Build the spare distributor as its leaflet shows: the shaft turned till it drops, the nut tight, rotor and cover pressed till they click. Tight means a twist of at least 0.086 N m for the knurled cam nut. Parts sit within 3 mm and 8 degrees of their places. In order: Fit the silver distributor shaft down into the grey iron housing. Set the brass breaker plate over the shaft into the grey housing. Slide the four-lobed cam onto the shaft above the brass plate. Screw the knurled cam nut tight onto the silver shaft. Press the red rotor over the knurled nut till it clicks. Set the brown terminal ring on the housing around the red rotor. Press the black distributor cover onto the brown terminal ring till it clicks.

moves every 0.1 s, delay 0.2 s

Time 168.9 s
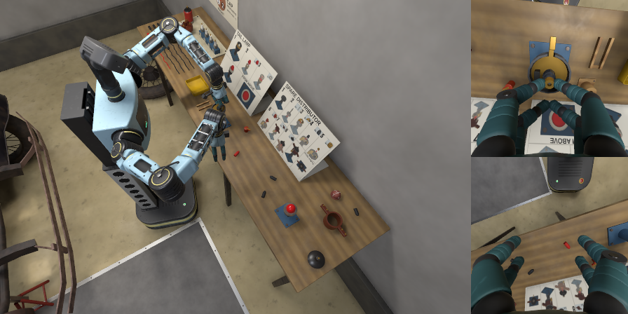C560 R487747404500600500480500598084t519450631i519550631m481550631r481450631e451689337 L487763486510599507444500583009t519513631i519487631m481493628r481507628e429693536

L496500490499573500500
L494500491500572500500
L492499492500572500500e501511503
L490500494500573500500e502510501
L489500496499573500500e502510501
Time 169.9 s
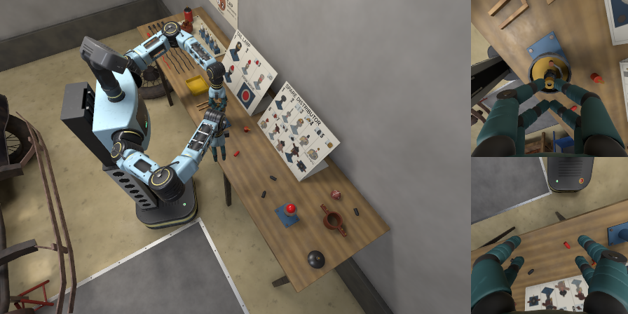C560 R487747404500600500480500598084t519450631i519550631m481550631r481450631e451689337 L483763479498599488599500488010t519513631i519487631m481493628r481508628e429701539

Li500508497m500500499
Lm500499500r500501500
Lt500496499i500507497
Li500509497r500499500
Li500507498m500501500
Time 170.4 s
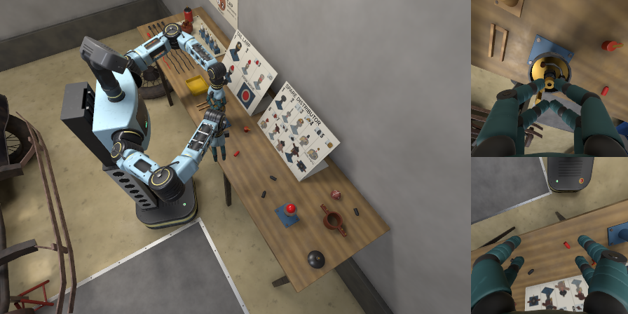C560 R487747404500600500480500598084t519450631i519550631m481550631r481450631e451689337 L481763480493599490581500442010t519513631i519487631m481493628r481508629e430702538

L499499500500498500500t500498499i500502499r500499500
L500499500500494500500t500501500i500499500m500499500r500502500
L502500499500481499500t500503500i500497500m500496500r500504500
L503500498500466499500t500505500i500495500m500494500r500506500
L506500498500449499500t500506499i500494499m500492501r500508501e498495501
L507499499500437500500t500504500i500496500m500492502r500508502e498492500
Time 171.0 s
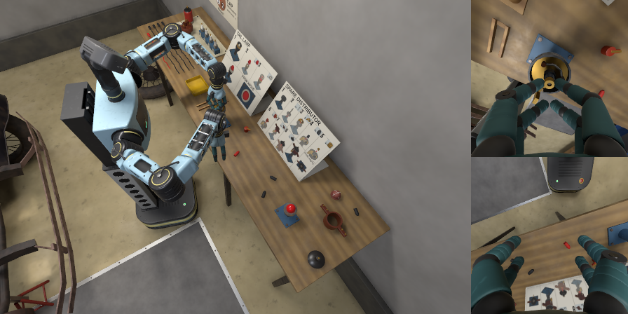C560 R487747404500600500480500598084t519450631i519550631m481550631r481450631e451689337 L482763480494599490588500453014t519515631i519485631m481491629r481510629e430702539

L509499501500430500500i500498500m500494502r500506502e498489499
L509499503500428500500m500496501r500504501
L508499505500427500500m500497501
L507499506500427500500e500491497
L505499508500427500500e500489496
